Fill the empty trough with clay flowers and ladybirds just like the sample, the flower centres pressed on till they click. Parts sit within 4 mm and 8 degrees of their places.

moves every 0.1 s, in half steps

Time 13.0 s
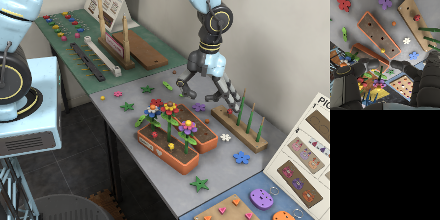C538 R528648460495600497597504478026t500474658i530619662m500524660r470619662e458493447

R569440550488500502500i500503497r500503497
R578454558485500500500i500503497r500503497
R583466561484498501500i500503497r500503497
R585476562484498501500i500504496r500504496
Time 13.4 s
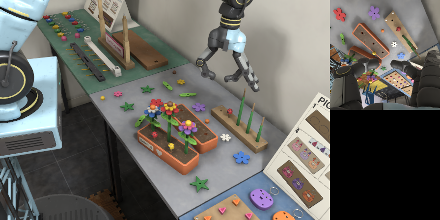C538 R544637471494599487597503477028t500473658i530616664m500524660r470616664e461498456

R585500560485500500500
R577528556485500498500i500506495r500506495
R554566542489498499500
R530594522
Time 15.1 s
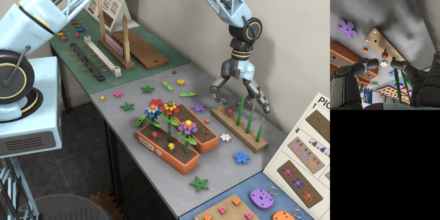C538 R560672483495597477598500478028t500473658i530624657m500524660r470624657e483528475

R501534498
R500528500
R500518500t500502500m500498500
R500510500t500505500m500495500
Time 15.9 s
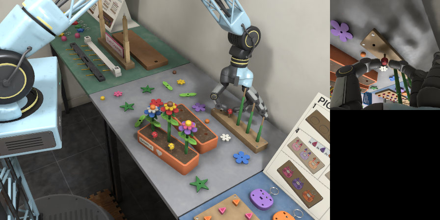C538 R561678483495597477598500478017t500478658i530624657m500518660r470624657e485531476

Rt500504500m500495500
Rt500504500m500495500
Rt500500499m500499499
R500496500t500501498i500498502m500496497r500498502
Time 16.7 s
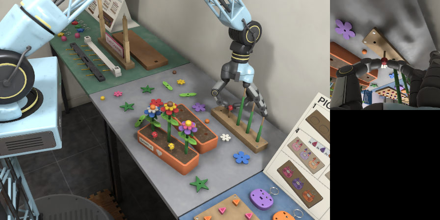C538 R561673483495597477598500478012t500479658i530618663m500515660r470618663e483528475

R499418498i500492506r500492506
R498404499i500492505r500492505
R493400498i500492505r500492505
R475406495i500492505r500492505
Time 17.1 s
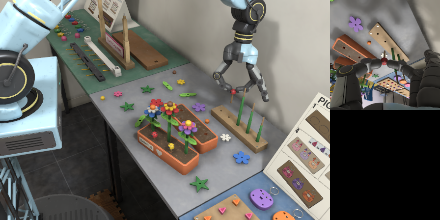C538 R560656482495597477597500478012t500479658i530609669m500515660r470609669e476517471

R452418491i500492505r500492505
R425446485i500492504r500492504
R407476482
R398502480i500495502r500495502
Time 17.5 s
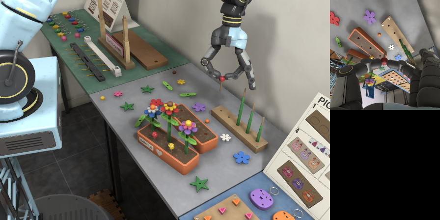C538 R548641480495597477598499478012t500479658i530599674m500515660r470599674e463504467

R396514481
R398524480
R403534481
R418554485
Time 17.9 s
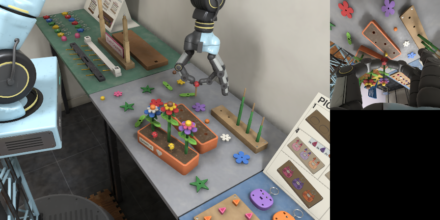C538 R524645475495597476598499478012t500479658i530596676m500515660r470596676e452496464

R436572488
R460576493
R480566496
R493548498
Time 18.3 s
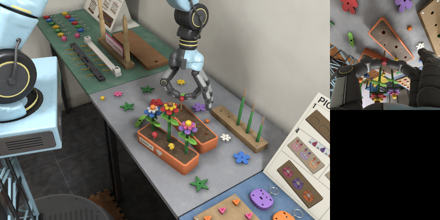C538 R514658474495597476598500478012t500479658i530596676m500515660r470596676e455500469

R499532498
R500516500
hold
hold
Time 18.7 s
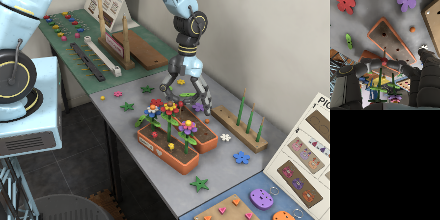C538 R514663474494597476597500478012t500479658i530596676m500515660r470596676e457502471

hold
R502508501499498502500
R503514503497498503500
R503518503
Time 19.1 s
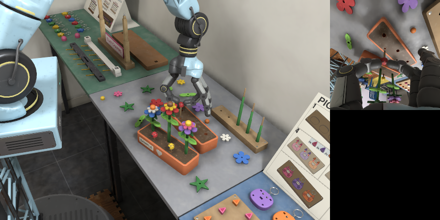C538 R514665474493597475598501479012t500479658i530596676m500515660r470596676e458503472

R502514501
R502510499
R499510498
R500512500
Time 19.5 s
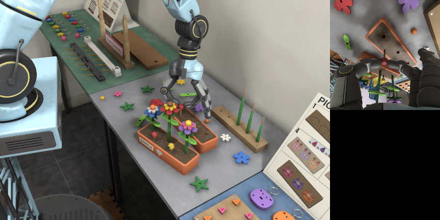C538 R514667474493597475598501479012t500479658i530596676m500515660r470596676e459505473

R500510500
R500508500
R500508500
R500506500
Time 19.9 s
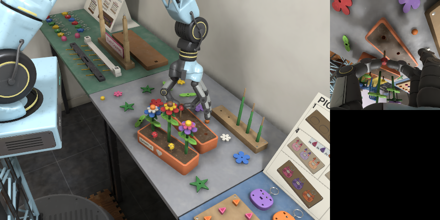C538 R514669474493597475598501479012t500479658i530596676m500515660r470596676e460506473

hold
hold
hold
R500512500
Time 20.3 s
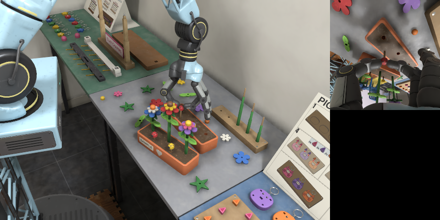C538 R514669474493597475598501479012t500479658i530596676m500515660r470596676e460506474

R500522500
R500526500
R500522500t500504498i500499500m500494497r500499500
R499514498t500501499m500498499
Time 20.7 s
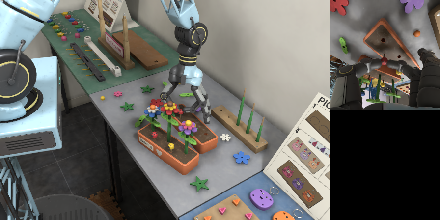C538 R514673474493597475598501479012t500479658i530595676m500515660r470595676e463508475

R500508500t500499500i500501500m500501500r500501500
Ri500501500r500501500
Rt500498500m500502500
Rt500497500i500510495m500505500r500510495
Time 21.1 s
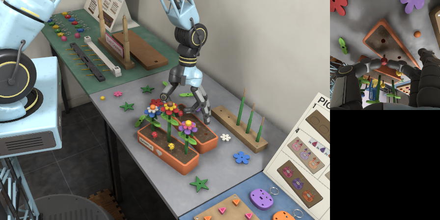C538 R514674474493597475598501479014t500479658i530596676m500516660r470596676e463509476

Rt500495500i500518489m500507500r500518489
Rt500497500i500519489r500519488
R500500500i500516489r500517488
R500498500i500511491r500512491
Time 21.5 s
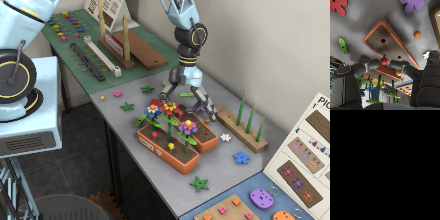C538 R514673474493597475598501479024t500475658i530618663m500522660r470618662e463509475

R500494500i500506495r500508494
R500488500i500506494
R500478500i500504497
R502458506i500505496r500500499
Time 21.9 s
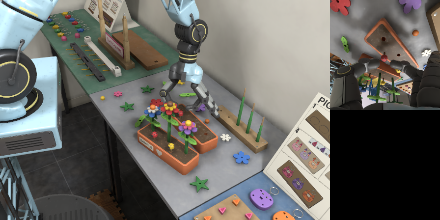C538 R514669474493597475598501479025t500475658i530621660m500523660r470624657e461507474

R504436513
R506414521t500501500r500501499
R511404524
R529404519502500499500
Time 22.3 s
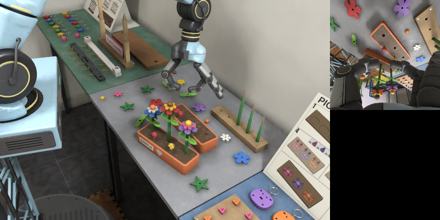C538 R516653478494597475598501479024t500475658i530623659m500523660r470625656e452498469

R549414510504500499500i500502498
R573446493508502498500t500501500m500499500
R593478476511504495500
R602506465513502494500i500503497
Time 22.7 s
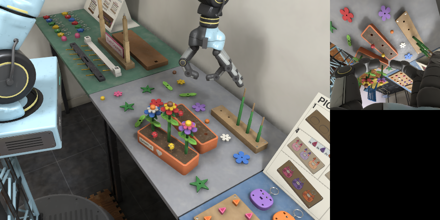C538 R533640477497598482597499477023t500476658i530622659m500522660r470625657e453496462

R601518461513502494500
R601522461512502492500
R603524461512502492500
R599522462512502492500
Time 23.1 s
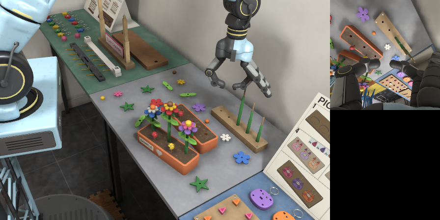C538 R554644469500599490597497476023t500476658i530623659m500522660r470625657e466502457

R595522463512502490500
R584520467512502490500
R569518473510502493500
R547512482507502496500
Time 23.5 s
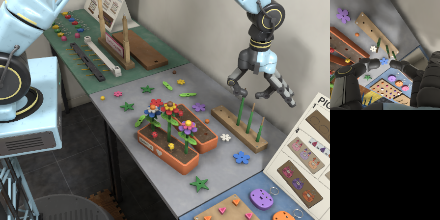C538 R570647463504600497597495475022t500476658i530623659m500522660r470625657e477508451

R528508490
R511504497501500498500
R504502499501500498500
hold
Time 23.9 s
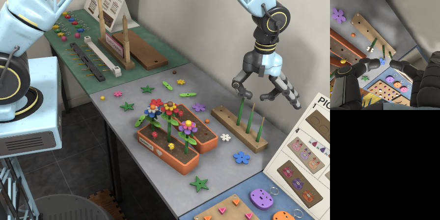C538 R574648461506600498596494474022t500476658i530623659m500522660r470625657e480510449

R500502500
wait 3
R500504500
hold
hold
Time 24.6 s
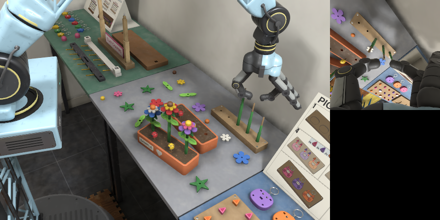C538 R574648461506600498596494474022t500476658i530623659m500522660r470625657e480510449

hold
R500516500
R500532500
R499552498
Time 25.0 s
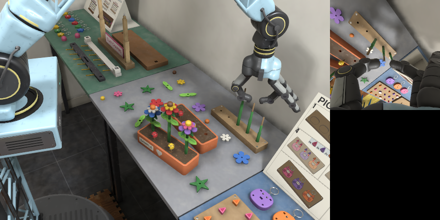C538 R574653461506600498596494474022t500476658i530623659m500522660r470625657e481511450

R499564498
R500566500
R500558500
R500540500
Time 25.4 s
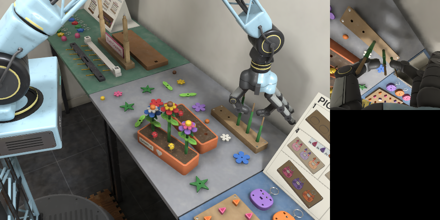C538 R574665461506600498596494474022t500476658i530623659m500522660r470625657e487517451

R499526498t500501500i500502498m500498500
R499514498t500505500m500495500
Rm500495500
R500504500m500495500
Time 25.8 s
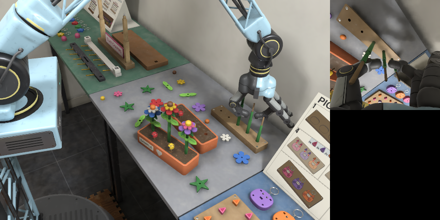C538 R574668461506600498596494474016t500479658i530622660m500518660r470625657e488519451

Rt500504500m500495500
R500502500m500495500
Rt500504500m500495500
Rt500504499m500495500
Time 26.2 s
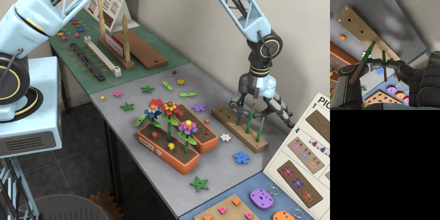C538 R574668461506600498596494474007t500483659i530622660m500513660r470625657e488519451

R500500500t500500499m500499500
R500494500t500501498i500502498m500497498r500498502
R500486500t500503497i500499501m500494496r500493506
R500470500t500504497i500495504m500493495r500493506
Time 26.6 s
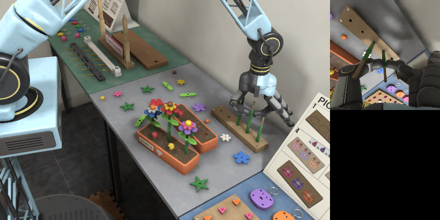C538 R574665461506600498596494474004t500484657i530620661m500511659r470621660e487518451

R498452499i500492506r500492506
R484430496500496500500t500504498i500492506m500493497r500492506
R465420494500492500500i500492506r500492506
R433438486500486500500i500492505r500492505
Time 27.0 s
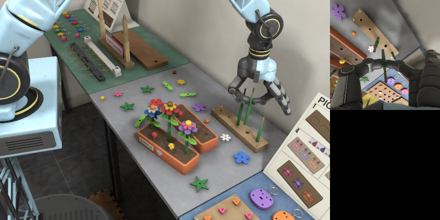C538 R569650460507600499597493478003t500484657i530611668m500510659r470612667e479509449

R406468480500480500500i500494504r500492505
R391492476501476502500r500492505
R391500476501476502500i500496502r500492505
R404504479501478502500i500497501r500492504
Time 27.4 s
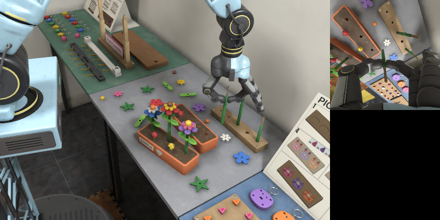C538 R549648456507600500600493493003t500484657i530605672m500510659r470603673e466497442

R420504482501482502500
R445504489499488502500i500496502
R467504493499492502500i500494503r500496501
R486504496
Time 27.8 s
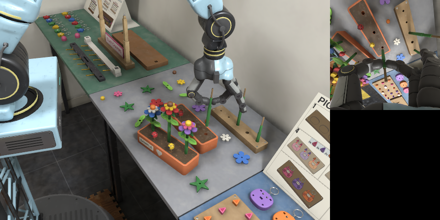C538 R535648454506600501600494504003t500484657i530599675m500510659r470595676e459492439

hold
R500502500i500497501
hold
R500504500
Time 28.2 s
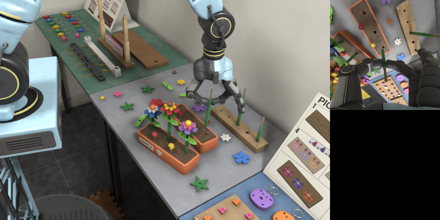C538 R535648453506600501600494504003t500484657i530595676m500510659r470594676e459492439

R502516499
R502530501499500498500
R502536501
R501530502501500496500
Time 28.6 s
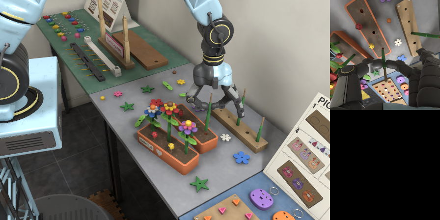C538 R536654454507600500600493504003t500484657i530595676m500510659r470594676e462494440

R500522500
R500514500
R500512500
R500512500
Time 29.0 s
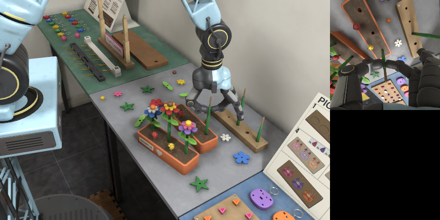C538 R536657454508600501600492503003t500484657i530595676m500510659r470594676e464495440

R500512500
R500510500
R499508498
R499506498
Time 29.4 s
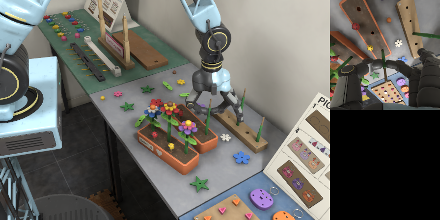C538 R536658453508600501600492504003t500484657i530595676m500510659r470594676e466496441

R498506501
hold
R500502500
hold
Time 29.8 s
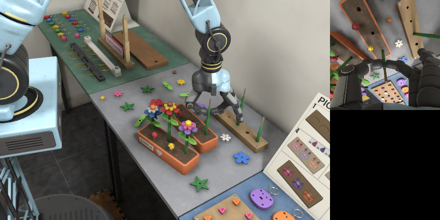C538 R536659454508600501600492504003t500484657i530595676m500510659r470594676e466496441

hold
hold
R500512500
R500522500
R500526500
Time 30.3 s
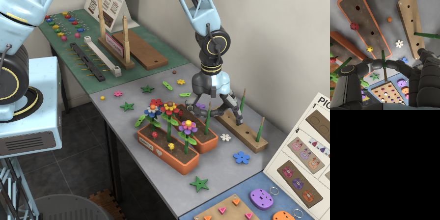C538 R536661454508600501600492504003t500484657i530595676m500510659r470594676e467497441

R500522500t500503499m500495497
R500514500t500501500m500498499
R500508500t500499500m500501500
hold
Rt500499500
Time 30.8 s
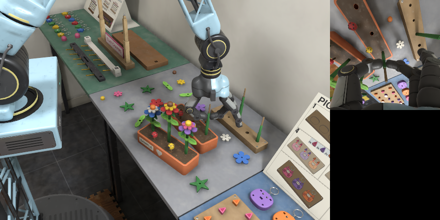C538 R536664454508600501600492504006t500482658i530595676m500512660r470594676e469499442

Rt500499500m500501500
Rt500496500i500504498m500504500r500504498
Rt500492500i500512494m500510500r500512494
R500500500i500517491r500516491
R500498500t500496500i500516490r500520488
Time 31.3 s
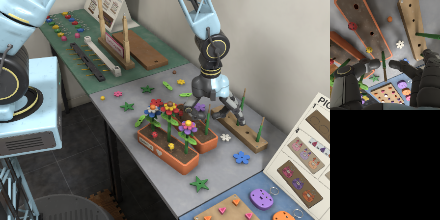C538 R536663454508600501600492504021t500476658i530609669m500520660r470607669e469499442

R500494500t500499500i500516489
R500488500t500501500i500513490r500510493
R498476499r500508494
R496454499i500503497r500507495
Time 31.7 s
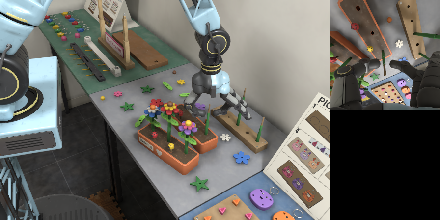C538 R535659454508600501600492503023t500476657i530622659m500522660r470622659e467497441

R498432499500498500500i500503497
R508420500500488500500
R522424498501478502500i500505496
R534450496499470502500r500501499
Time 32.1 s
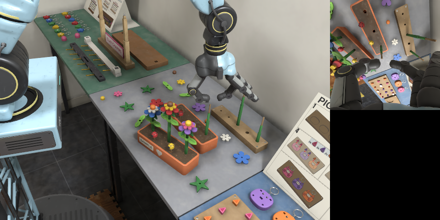C538 R538643453508600502599492514022t500476657i530624658m500522660r470623658e457490436

R541476498498466501500i500502498
R544498499500464500500r500502498
R545506497501464502500
R545514497500464500500
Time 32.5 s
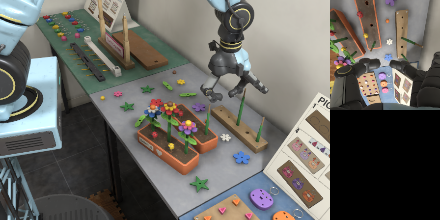C538 R546641453507600503593493537022t500476657i530625657m500522660r470623659e462493433

R546518499500466500500
R545520497500466500500
R547520496502464499500
R545520497502464499500
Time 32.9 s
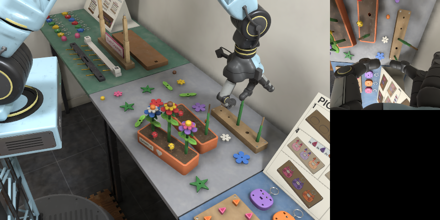C538 R557646452505600505577493563022t500476657i530625657m500522660r470623659e471498429

R545520497500466500500e532522488
R546520499499466498500
R546522499499466498500
R545520497500464500500
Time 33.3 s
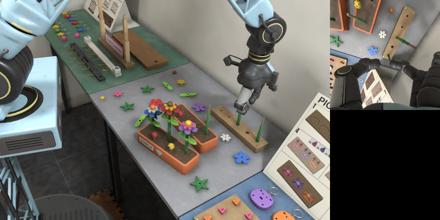C538 R567649452504600505559494581022t500476657i530625657m500522660r470623659e480505426

R545518497502464499500
R545520497502466499500
R543518498499468498500
R537516499499472498500
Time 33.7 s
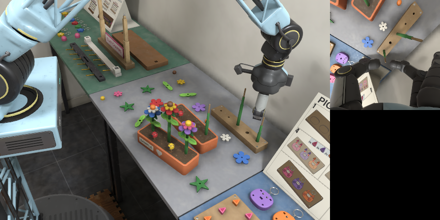C538 R575653451502600506539494592022t500476657i530625657m500522660r470623659e488512422

R529514500500476500500
R520510498500484500500
R512508498500492500500
R504504501499496498500
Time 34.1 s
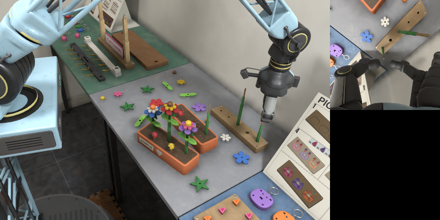C538 R580655451501600506526494596022t500476657i530625657m500522660r470623659e492516421

hold
hold
R498516501
R498532499
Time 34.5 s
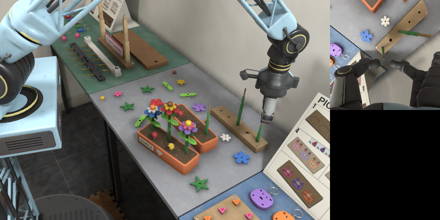C538 R580656451502600506526494596022t500476657i530625657m500522660r470623659e492517421

R498552499
R500562500
R500564500
R500558500
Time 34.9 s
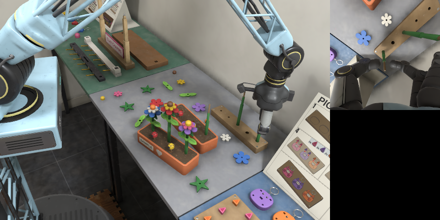C538 R580669451501600506526494596022t500476657i530625657m500522660r470623659e497523421

R499540498
R500526500t500501500m500499500r500502498
R500514500t500505500m500495500
hold
